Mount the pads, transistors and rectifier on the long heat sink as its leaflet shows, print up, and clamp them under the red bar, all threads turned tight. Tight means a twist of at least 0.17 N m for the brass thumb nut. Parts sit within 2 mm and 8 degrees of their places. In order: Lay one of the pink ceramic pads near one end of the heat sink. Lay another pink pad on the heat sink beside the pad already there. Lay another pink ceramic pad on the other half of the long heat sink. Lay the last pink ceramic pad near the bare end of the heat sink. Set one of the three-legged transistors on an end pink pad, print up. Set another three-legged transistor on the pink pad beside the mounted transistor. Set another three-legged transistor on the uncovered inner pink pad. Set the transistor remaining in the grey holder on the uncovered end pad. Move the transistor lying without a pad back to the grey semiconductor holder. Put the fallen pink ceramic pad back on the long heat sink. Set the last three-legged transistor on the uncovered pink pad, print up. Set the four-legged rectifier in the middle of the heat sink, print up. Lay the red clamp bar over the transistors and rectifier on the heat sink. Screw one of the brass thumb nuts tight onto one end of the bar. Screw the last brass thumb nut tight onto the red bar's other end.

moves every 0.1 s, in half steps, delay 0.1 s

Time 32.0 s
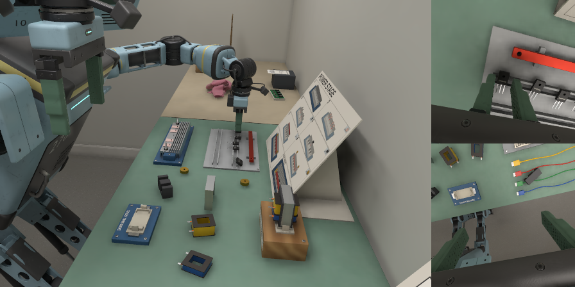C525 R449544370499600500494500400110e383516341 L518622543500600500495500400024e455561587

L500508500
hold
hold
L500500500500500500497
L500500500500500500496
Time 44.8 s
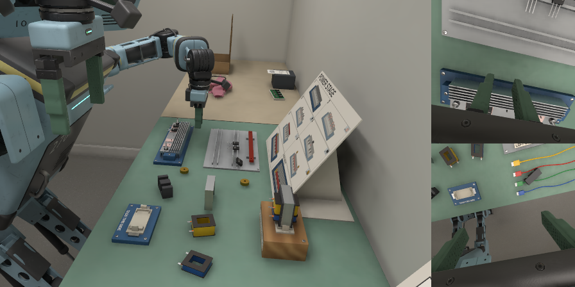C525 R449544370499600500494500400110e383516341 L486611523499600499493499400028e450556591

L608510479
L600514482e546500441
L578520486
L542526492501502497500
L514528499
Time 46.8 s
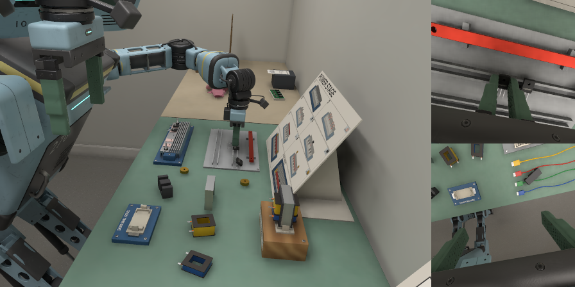C525 R449544370499600500494500400110e383516341 L515624517500600500493500400016e464562575

L500488500
L497478499
L481464497500500500496
L461458494500500500509
L434468490
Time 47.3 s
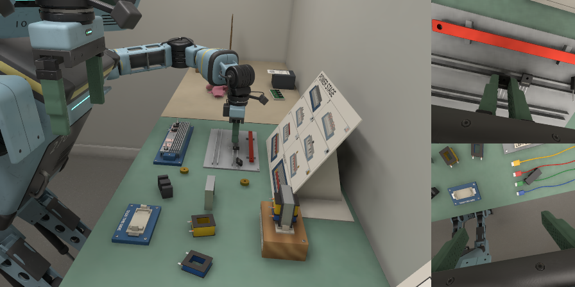C525 R449544370499600500494500400110e383516341 L513619517500600500493500400015e463560575

L412482485
L403488483e478488530
L401490483e477484524
L403490483
L401490483
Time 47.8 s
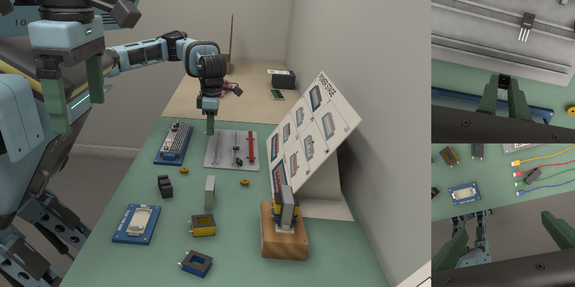C525 R449544370499600500494500400110e383516341 L491613513501600500493500400016e457556583

L403488483
L405492482
L416504484e498492501
L435516487e501498502
L465522492e503504501
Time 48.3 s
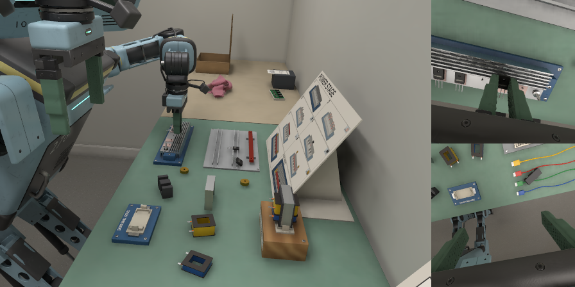C525 R449544370499600500494500400110e383516341 L465611509500600500493500400016e455554586

L488524498
L500514500
hold
hold
L500500500
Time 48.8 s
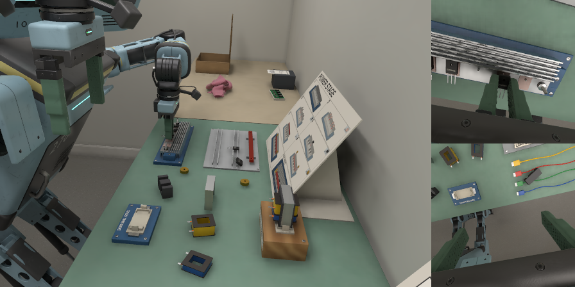C525 R449544370499600500494500400110e383516341 L460616508499600500493500400016e455555585

hold
L501506502
L501510504
L501508502
L500506500
L500506500
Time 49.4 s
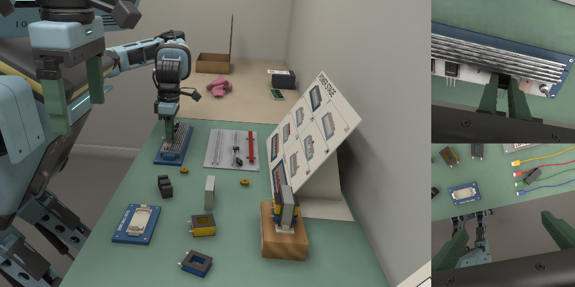C525 R449544370499600500494500400110e383516341 L460617509499600500493500400016e455556586

L500508500
hold
L500502500
hold
L500502500
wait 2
L500502500500498500510
L500502500500498500504
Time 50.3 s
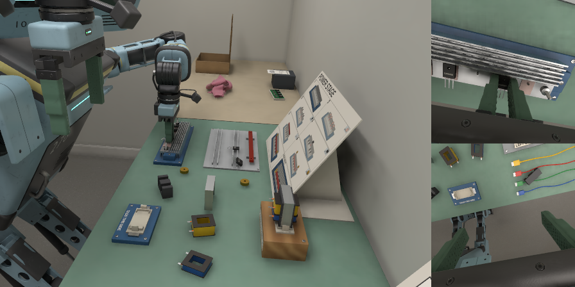C525 R449544370499600500494500400110e383516341 L460618509499600500493500400016e455557586

L500494500
L500480500
L515466500
L539460500500502500497
L568468499500502500508
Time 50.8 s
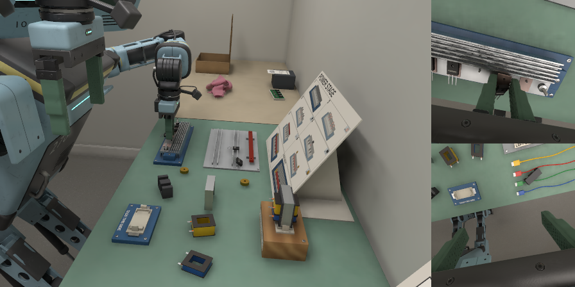C525 R449544370499600500494500400110e383516341 L462615509499600500494500400020e455555586

L594488499e514498481
L610504500e520500475
L613508498e524502469
L613508498
L614506500
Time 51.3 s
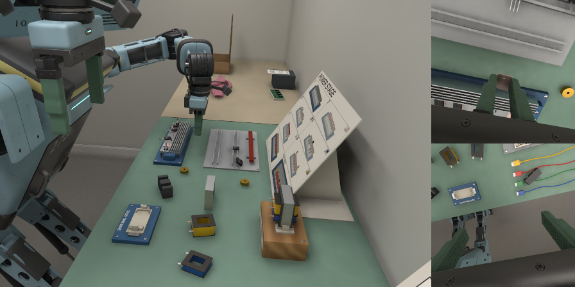C525 R449544370499600500494500400110e383516341 L487611508499600500493500400025e459554580

L610508500
L599516500
L573522499
L536528499
L510524498
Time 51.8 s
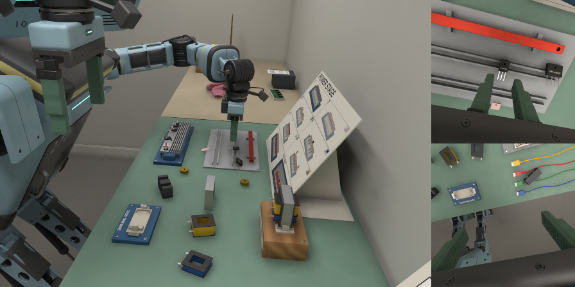C525 R449544370499600500494500400110e383516341 L514615508499600500493500400028e466558569

L500512500
L500502500
hold
hold
L500510500500500500497e500500500
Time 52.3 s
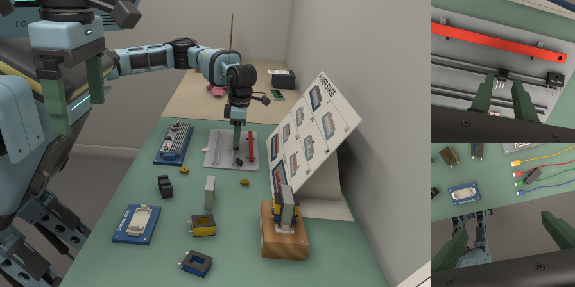C525 R449544370499600500494500400110e383516341 L515618508500600500493500400028e467560568

L501520502500500500496e500502500
L501524502
L500522500
L500516500
L500508500
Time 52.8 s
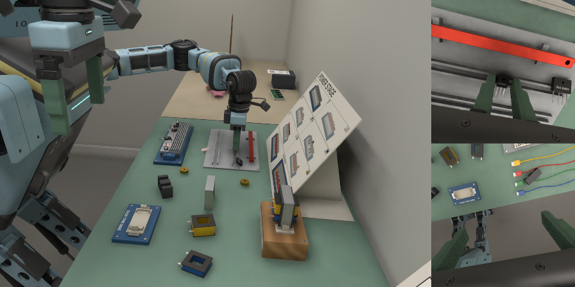C525 R449544370499600500494500400110e383516341 L515623508500600500493500400024e467561568

L500502500500500500497
L500500500500500500497
L500500500500500500497
hold
L500500500500500500497
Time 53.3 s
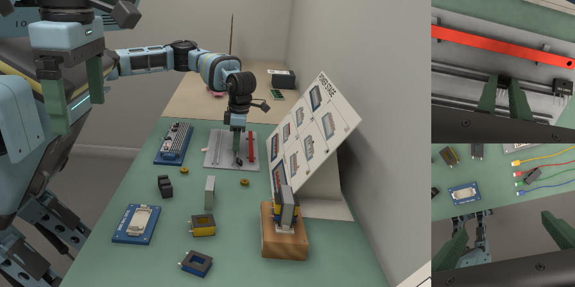C525 R449544370499600500494500400110e383516341 L515624508500600500493500400018e467562568

hold
L500500500500500500497
hold
L500498500
L500488500500500500496
L497476499500500500509
L481464497
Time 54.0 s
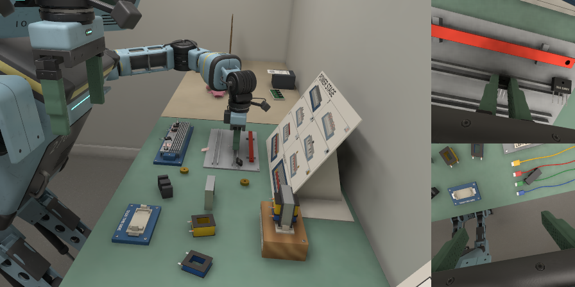C525 R449544370499600500494500400110e383516341 L515622508500600500493500400015e467561568

L459460495
L434468490
L412482485
L401488483e483486528
L401490483e482484524
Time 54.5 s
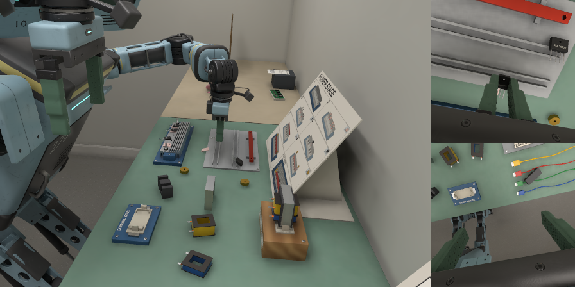C525 R449544370499600500494500400110e383516341 L499614506500600500493500400016e464557573

L401490483e486484519
L401490483
L401488483
L403494484
L417504486
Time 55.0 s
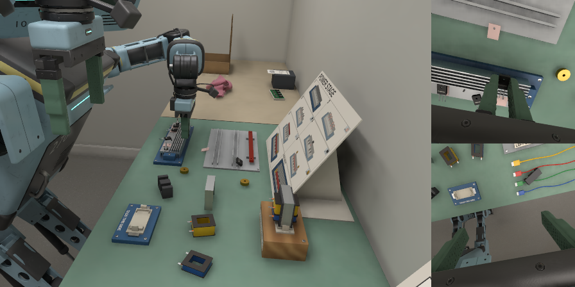C525 R449544370499600500494500400110e383516341 L471611501500600500493500400016e461553578

L435514487e505498491
L465522492e505504496
L488524498e503506497
L498516501e501504497
Le500502500
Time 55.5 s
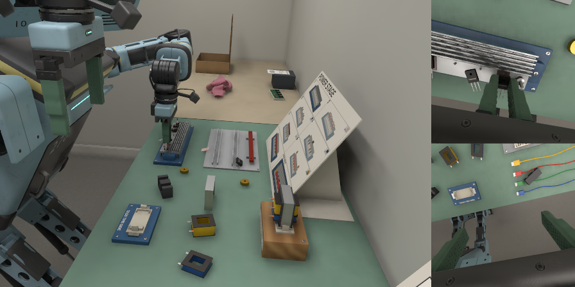C525 R449544370499600500494500400110e383516341 L460616500499600500493500400016e461554576

hold
L500500500
hold
L503504501
L503508501
L503508501499500498500
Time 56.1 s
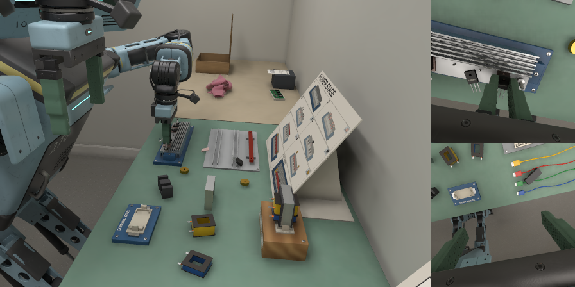C525 R449544370499600500494500400110e383516341 L460616500499600500493500400016e461554577

L501506502
L500506500
L500508500
L500506500
L500504500
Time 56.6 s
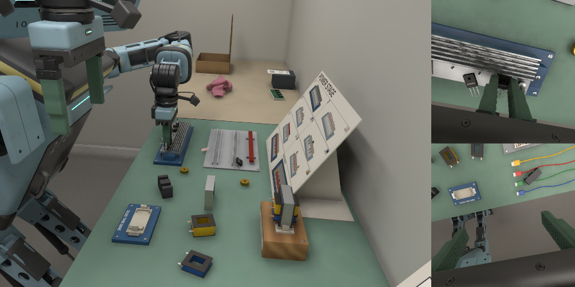C525 R449544370499600500494500400110e383516341 L460618500500600500493500400016e461555577

hold
hold
L500500500500500500510
L500500500500500500506
hold
hold
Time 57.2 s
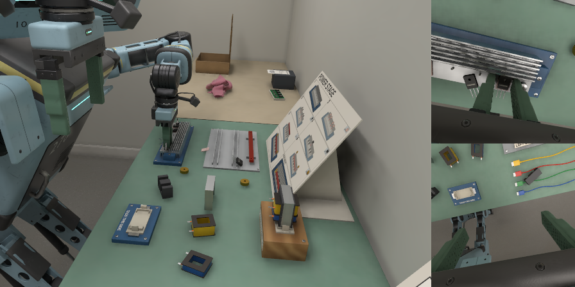C525 R449544370499600500494500400110e383516341 L460618500500600500493500400025e461556577

L499498498
L500490500
L499478503500498500500
L497464514500484500500
L494458528499470503506
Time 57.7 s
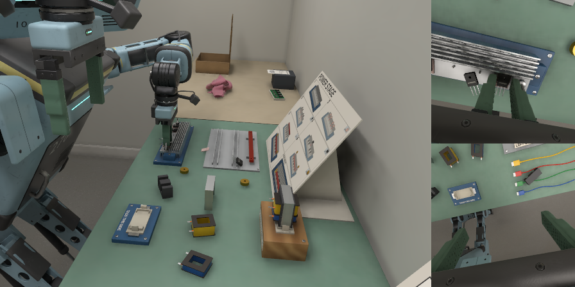C525 R449544370499600500494500400110e383516341 L460616500500600500494500400022e461555577

L490476545499454503500
L489498554500444500500e458498551
L492512540500458500500e469504536
L495514519500480500500e485506517
L498510505501492502500
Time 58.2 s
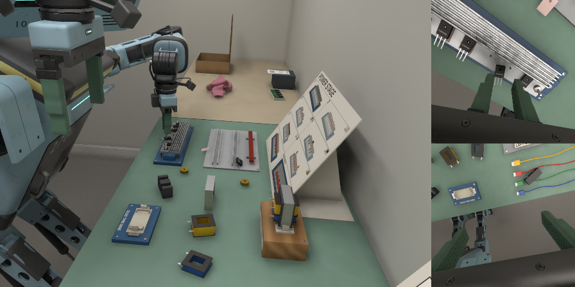C525 R449544370499600500494500400110e383516341 L458612510499600499532499405028e452553588

L500504500
hold
hold
L498510501501500497497
L498520501501500497496
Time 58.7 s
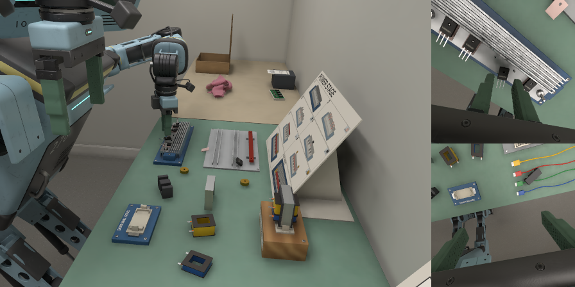C525 R449544370499600500494500400110e383516341 L458613511499600499535500406028e452554588

L498524501
L500524500
L500516500
hold
hold
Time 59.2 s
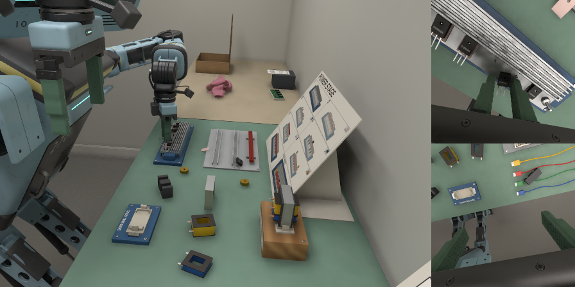C525 R449544370499600500494500400110e383516341 L457619511500600500535500406024e453556588

L500500500500500500497
L500500500500500500496
hold
L500500500500500500497
hold
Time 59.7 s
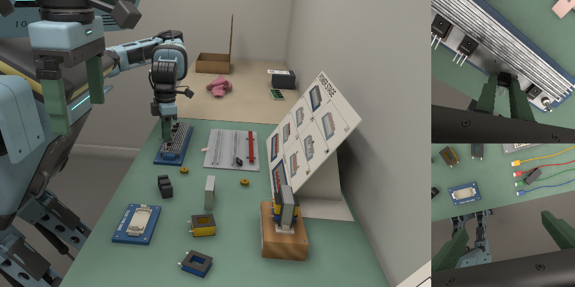C525 R449544370499600500494500400110e383516341 L457619511500600499535500406017e453556588

L500500500500500500497
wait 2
L500498500
L500490500
L504478500
L519468503500506500500
L539466506500512500500
